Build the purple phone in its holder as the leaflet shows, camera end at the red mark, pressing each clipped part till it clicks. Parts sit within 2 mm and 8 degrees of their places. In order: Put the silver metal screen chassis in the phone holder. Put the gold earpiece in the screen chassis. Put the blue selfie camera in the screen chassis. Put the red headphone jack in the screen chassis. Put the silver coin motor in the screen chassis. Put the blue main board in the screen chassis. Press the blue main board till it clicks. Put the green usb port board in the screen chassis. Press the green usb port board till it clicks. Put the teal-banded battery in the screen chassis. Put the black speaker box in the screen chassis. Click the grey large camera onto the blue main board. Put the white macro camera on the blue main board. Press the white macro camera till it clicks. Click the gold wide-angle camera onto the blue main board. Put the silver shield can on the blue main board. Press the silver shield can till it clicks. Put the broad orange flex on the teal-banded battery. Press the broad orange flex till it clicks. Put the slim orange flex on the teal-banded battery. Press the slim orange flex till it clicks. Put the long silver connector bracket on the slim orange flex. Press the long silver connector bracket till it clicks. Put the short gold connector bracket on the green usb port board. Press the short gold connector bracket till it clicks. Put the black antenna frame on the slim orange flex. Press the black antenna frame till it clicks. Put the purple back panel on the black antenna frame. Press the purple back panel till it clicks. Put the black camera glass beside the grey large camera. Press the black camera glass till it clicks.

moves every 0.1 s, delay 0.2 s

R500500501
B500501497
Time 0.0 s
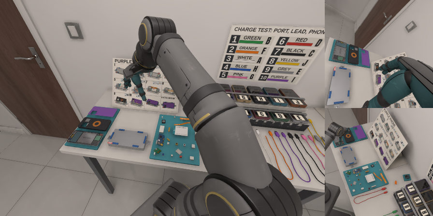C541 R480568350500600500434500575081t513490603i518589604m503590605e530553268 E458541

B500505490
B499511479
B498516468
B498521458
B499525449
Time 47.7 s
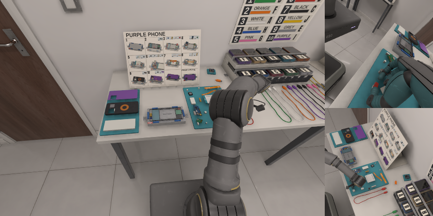C549 R571638349504598482400504498008t515525591i515554592m505536562e543568309 E495548

Rt500501500i500495500
Rt500501500i500495500
R501500500t500497500i500499500
Rt500500499i500498499m500500499
Ri500499498m500500498
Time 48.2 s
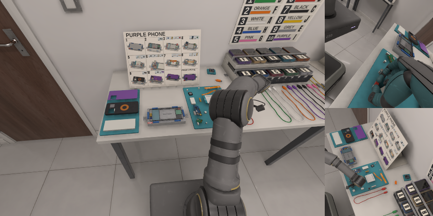C549 R571638349504598483400504498002t515527591i515548592m505536562e543568309 E495548

Rt500503499i500497498m500500497
hold
Rm500500498
Rm500500498
hold
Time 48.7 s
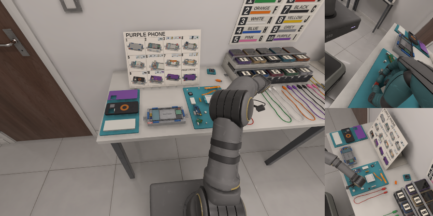C549 R571638349504598483400504498002t514527590i515547591m506536559e543568309 E495548

R500498500e497500501
R500495500e497499500
R495492502e495498498
R486491505501500500500
R472490510
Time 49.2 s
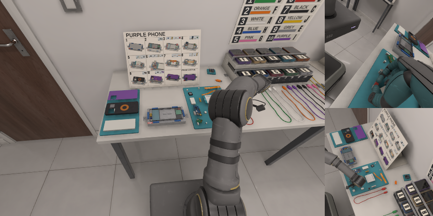C549 R571637349504598482400504498002t514527590i516547591m506536558e542568309 E495548

R459489514
R448489518
R441490521
R437493522e477497495
R435497522e477501498
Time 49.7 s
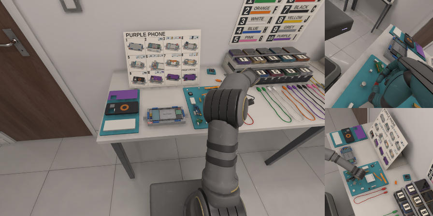C549 R555632355505598483400504498002t514527590i516547591m506536558e535564305 E495548

R438500521e479503500
R445503519e482505502
R456505515
R466506512
R477506508
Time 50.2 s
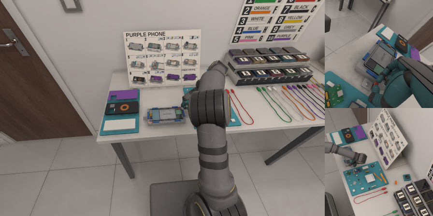C549 R528632364505598483400504498002t514527590i516547591m506536558e526566305 E495548

R489506504
R497504501
R500502500
hold
hold
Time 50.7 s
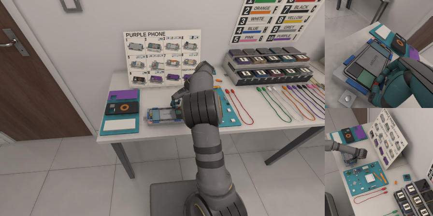C549 R520634367504598483400504498002t514527590i516547591m506536558e524567306 E495548

Ri500498500
hold
R501500500499499501500
R502501500496498501500
R502501500495498501500
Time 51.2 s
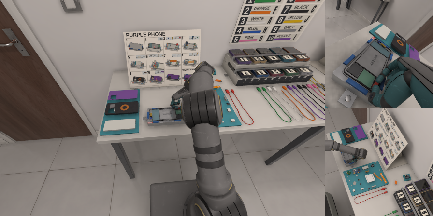C549 R520634367504599483400504498002t514527590i515547592m506536558e524567306 E495548

R501501501496499500500
R501501501
hold
Rt501504499i501497499
hold
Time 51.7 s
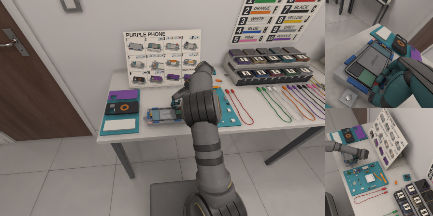C549 R521635367504598478400503496002t514527590i515547592m506536558e525569309 E495548

hold
R500500499
Rt500502499i500498499
Rt500501500i500499500
R500500500t500499500i500501500
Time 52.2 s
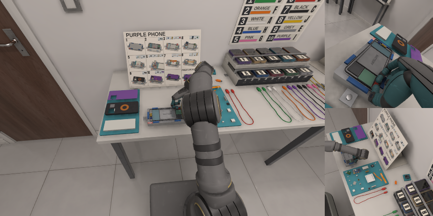C549 R521635367504598479400503496001t515528591i516547593m506536558e525569308 E495548

Rt500498500i500502500
Rt500497500i500503500
Rt500497500i500503500
Rt500494501i499507500m500500501
Ri499507499m500500503
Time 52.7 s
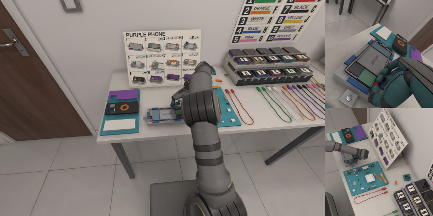C549 R520635367504598479400503496004t515526590i516549593m506536558e525569308 E495548

Rt500495500i499504499m500500504
hold
Ri500499500
R500498500t500502500i500499500m500500501
R500496500t500504500
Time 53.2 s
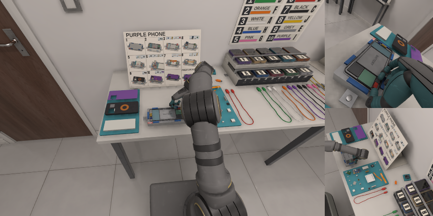C549 R520635367504598479400503496013t515520590i515555592m506536561e525569308 E495548

R500493502t500504500
R501491504
R501490506
R501492506
R500495504
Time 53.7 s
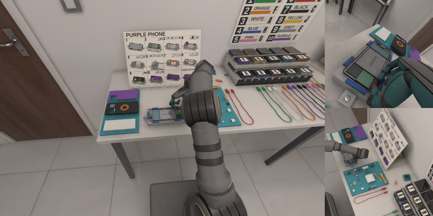C549 R521632368504598479400503496009t515524590i515554592m506536562e525569309 E495548

hold
hold
hold
R507498498500505500500t500499500i500501500
R513496495500512500500
R522494491501521500500
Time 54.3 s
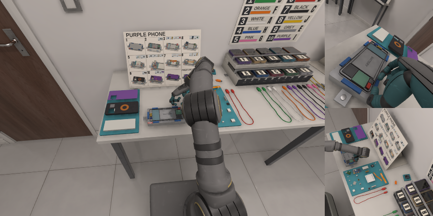C549 R521631369504598478400503497009t515524590i515554592m506536562e526569309 E495548

R528494487501528500500
R534494484501534499500e506475470
R538495483501538499500
R539497482501539499500
R540499482500539499500
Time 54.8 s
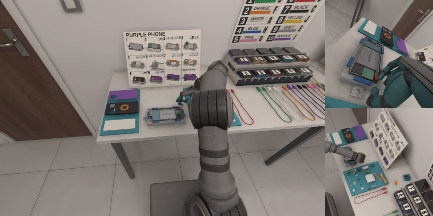C549 R532629364496598480406503535010t514523590i515555592m506536562e528559298 E495548

R539501482500539499500
R539502482500540499500
R539504482500540499500
R538505482500539499500
R535506484500535498500
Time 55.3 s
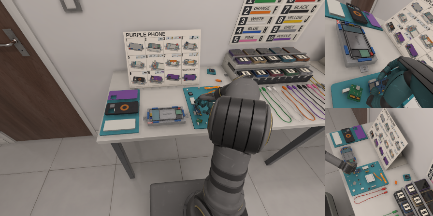C548 R549628356485598487450504586010t514523590i515555592m506536562e535549280 E495548

R530506486500530498500
R524506490500524499500
R518505493500518499500
R510503496500510499500
hold
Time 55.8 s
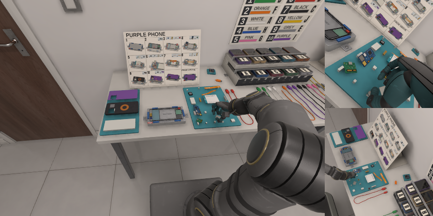C548 R561630350482598494490504599010t515523590i515555592m506536562e543548265 E495548

hold
hold
R499503501
R498505501499501500500
R496508501
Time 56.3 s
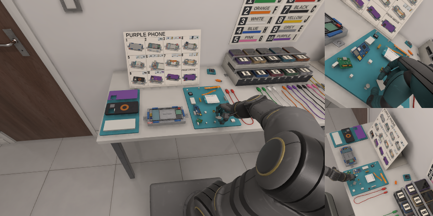C548 R563631350483598495496504600010t515523590i515555592m506536562e544548264 E495548

R494509500
R495510500
R497510501
R499508501
R500506501
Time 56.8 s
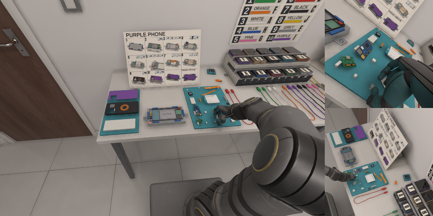C548 R561635350483598495497505600010t515523590i515555592m506536562e542548267 E495548

R500504500
hold
hold
hold
Rt500503500i500497500
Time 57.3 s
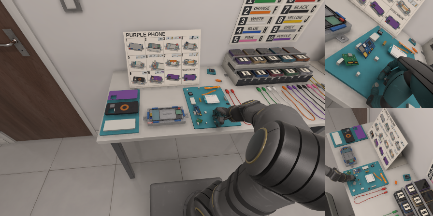C548 R561637350483598495497505600010t515523590i515555592m506536562e542548268 E495548

Rt500505500i500495500
Ri500495500
Ri500495500
Ri501495500
Rt500501500i501495500
Rt500502500i501495500
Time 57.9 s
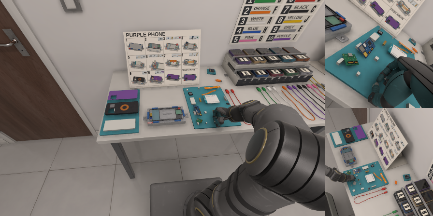C548 R561637350483598495497505600002t515528590i515549592m506536562e542548268 E495548

Rt500501500i500499500
Rt500501499i500498498
Rm500500498
Rt500503499i500497499m500500497
hold
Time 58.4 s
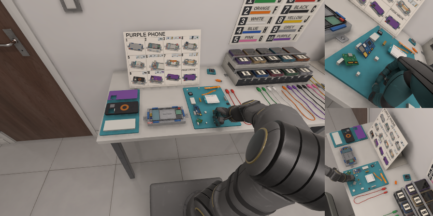C548 R561637350483598495497505600000t515528590i516546591m506536561e542548268 E495548

Rm500500498
Rm500500498
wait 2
R500497501
R499494501
R492491504
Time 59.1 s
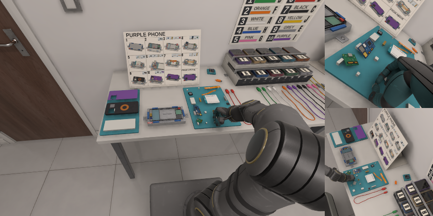C548 R561637350483598495497505600000t514529591i516545592m506536558e542548268 E495548

R483491508
R470490513
R460489517
R452489521
R447491523
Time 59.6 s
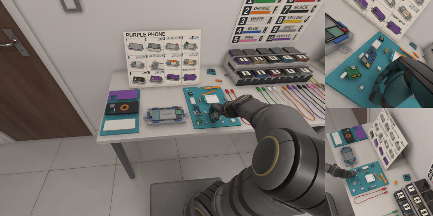C548 R551632354483598495497505600000t514529591i516545592m506536558e543548265 E495548

R444495523
R444498523
R449501521
R456503519
R466504514
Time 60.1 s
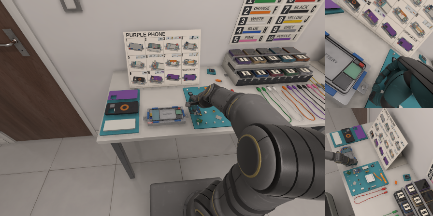C548 R527630364483598494497505600000t514529591i516545592m506536558e537548271 E495548

R475505510
R486505506501500500500
R494505503
R499503501
hold
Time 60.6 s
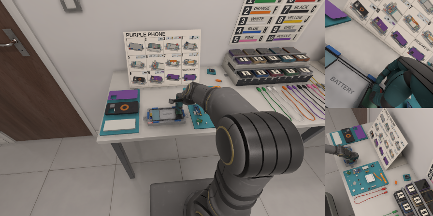C548 R517632368483598495497505600000t514529591i516545592m506536558e532548276 E495548

hold
hold
R502501500500500503500
R502501500500499505500
R502501500
R501501500i501497499
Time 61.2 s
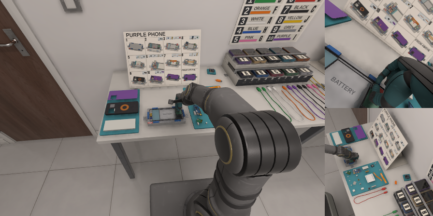C548 R517633368480598495497504600000t514529591i516545592m506536558e532549276 E495548

R500501500500500501500
hold
hold
hold
hold
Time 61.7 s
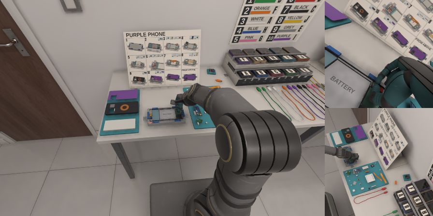C548 R517633368478597495496504600000t514529591i516545592m506536558e532549276 E495548

R500501501
Rt500501500i500499500
Rt500499500i500501500
Rt500499500i500502500
Rt500498499i500503500
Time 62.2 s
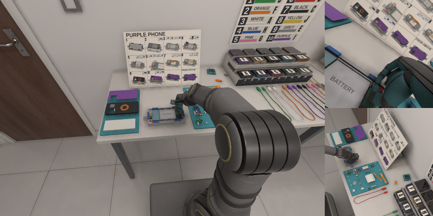C548 R517633368478597495496504600000t514528591i516545592m506536558e532549276 E495548

Rt500497500i500504501
Rt500495500i499508501m500500501
Rt500497500i498510500m500500503
Rt501500500i498509500
Ri499503500m500500503
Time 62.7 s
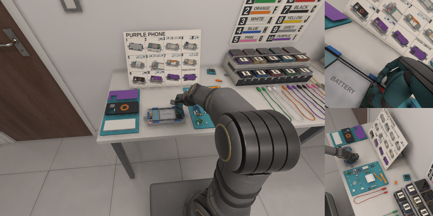C548 R517634368478597495496504600008t514524590i515553592m506536559e532549276 E495548

Rt500501500
R501498500
R501496500m500500501
R503493500i500499500
R505490501
R506490501i500499500
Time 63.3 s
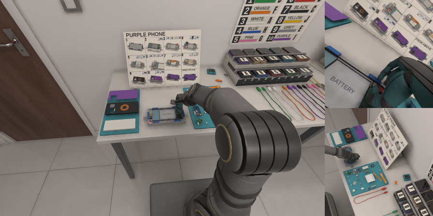C548 R517632368478597495496504600008t515525590i515555592m506536562e533548276 E495548

R506492500i500499500
R504495500
hold
hold
hold
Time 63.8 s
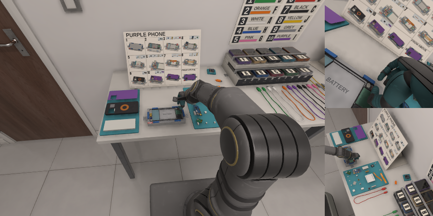C548 R519629368478597495496504600007t515525590i515554592m506536562e534548274 E495548

R499501499500500499500
R497502497500499498500
R494504495500499497500
R492505493500499496500
R491505493501500496500
R491504493501500496500
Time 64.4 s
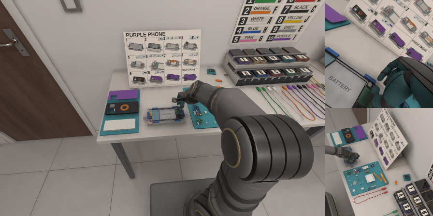C548 R517631366482598495496504600007t515525590i515554592m506536562e534548273 E495548

R493504494
R495503496500500498500
R497503498
R498503499
R500503500
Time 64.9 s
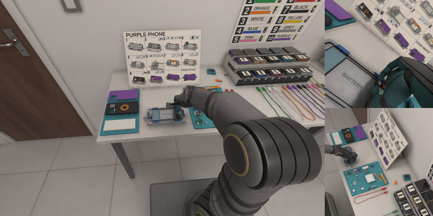C548 R514632364486599496496503600007t515525590i515554592m506536562e535548272 E495548

hold
R502501501
R503500501
R504500501
R504500501
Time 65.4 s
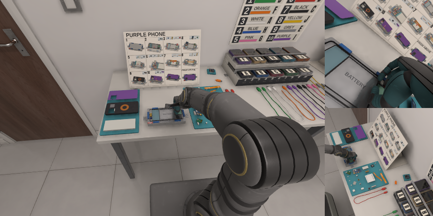C548 R514633364486599496496504600007t515525590i515554592m506536562e534548272 E495548

hold
R502500500
R502500500
hold
R501500500
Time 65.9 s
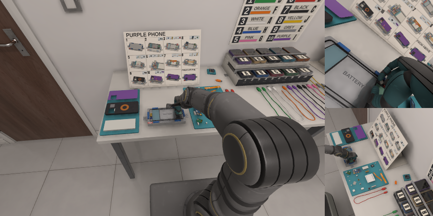C548 R515633364486599496496504600007t515525590i515553592m506536562e535548272 E495548

R500500500
R500498500
R500496501
R505493505
R509492509
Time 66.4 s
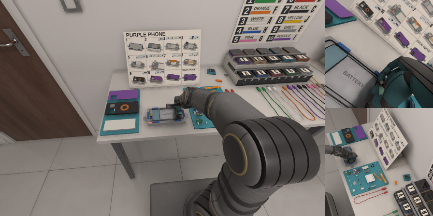C548 R515633364486599496496504600007t515525590i515553592m506536562e535548272 E495548

R511493510
R510495509
hold
R503498503
hold
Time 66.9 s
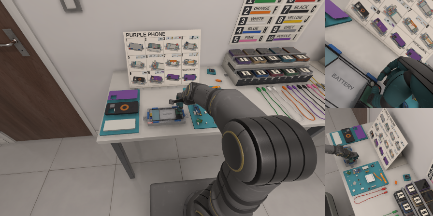C548 R519630367486599496496504600007t515525590i515553592m506536562e534548273 E495548

hold
hold
hold
R504500500500505499500t500497500i500503500
R507499499500512498500t499491501i499509500
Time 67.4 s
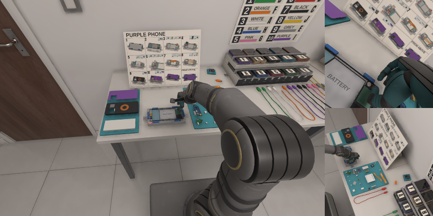C548 R519630368486599496496504600007t515525590i515553592m506536562e534548273 E495548

R511499498500521497500t498487500i498513499
R514499498500528496500t498489500
R517500499500534495500i499506500
R520500500500538495500
R521500500500539494500t500499500
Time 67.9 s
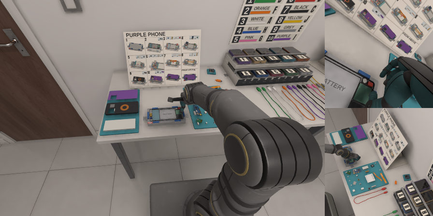C548 R524630367490599499528504596027t513512591i513566591m506536562e535548272 E495548

R521501499499540494500
R521502499498540495500
R520504499497540495500e474508522
R520505499496540496500
R519505499495539496500
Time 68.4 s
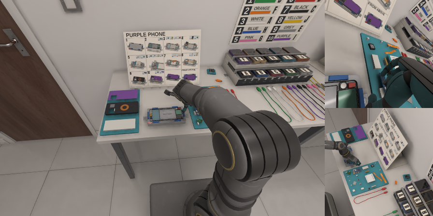C548 R533630366498600501579501562028t513512591i513567592m506536562e528549278 E495548

R519506499496536497500
R517506499496531498500
R513505499497524499500
R509504499497517499500
R506502500498510499500
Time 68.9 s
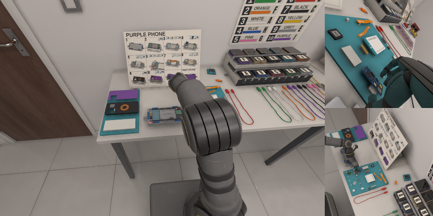C549 R542634365501600495599500516028t513512591i513567592m506536562e519557289 E495548

R503501500
hold
hold
R500503502
R501506504500500501500
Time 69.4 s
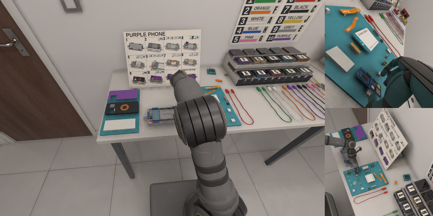C549 R544635364501600493600499504028t513512591i513567592m506536562e518558291 E495548

R501510506
R501511506501500501500
R501510505
R500508502
R500505501
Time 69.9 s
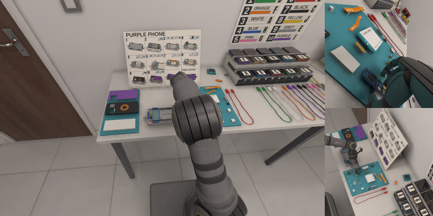C549 R544639367500600494600500504028t513512591i513567592m506536562e517560294 E495548

R499503500
R498501500
R496501500
R495501500i500499500
R495501500
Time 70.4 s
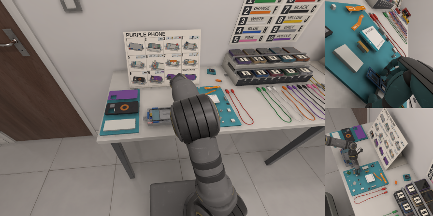C548 R542639367500600494600500504028t513512591i513569591m506536562e515559295 E495548

hold
R498501500i500498500
hold
Ri500497501
hold
Rt501502500
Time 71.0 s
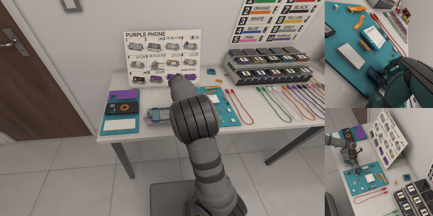C548 R541639367500600494600500505028t513512591i513568591m506536562e515559295 E495548

Ri500498500
R499501500499500501500t500503499i500497499m500500498
R498501500
R498500500499500500500m500500497
R499498500t500501500i500498500
R499497500m500500498
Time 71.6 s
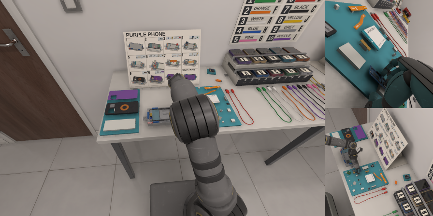C548 R540639367500600493600500505024t513515590i513566591m506536560e515559295 E495548

R499495499m500501498
R499495499t500501500i500499500
Rt500499501i500500501m500500504
hold
hold
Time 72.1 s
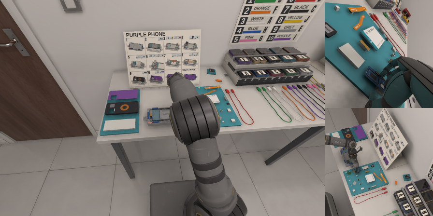C548 R540637367500600493600500505023t513515590i513565591m506537560e515559294 E495548

hold
hold
R502499500t499496500i499504500
R504499499
R505499499500501500500t500496500
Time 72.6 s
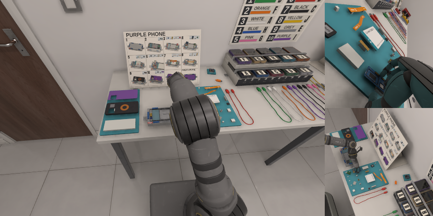C549 R541638366500600493600500504025t513514591i513566592m506536562e516560293 E495548

R505500500499502500500
hold
hold
R501500500
hold
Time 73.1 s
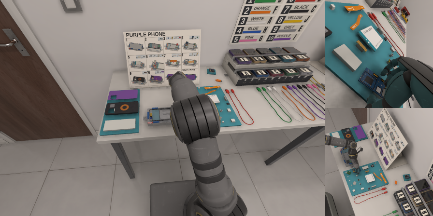C549 R543638366500600492600500502030t513510591i513569592m506536562e517560294 E495548

hold
R501500501500499500500i500499499
R501500501500498500500t500502500i500497499m500500499
Rt500501500i500498500m499500500
Rt500504499i500495500
Rt501506499m500500501
Ri501495500
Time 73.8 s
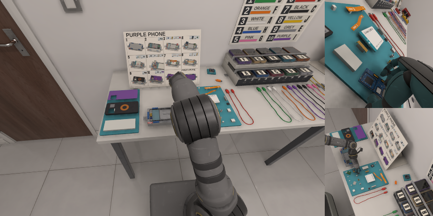C549 R543638366500600492600500504026t513512591i513565591m505536562e517560294 E495548

Ri501495500
Rt500502500i500495500
Ri500495500
Rt500502500i500495500
Rt500499500i500499500
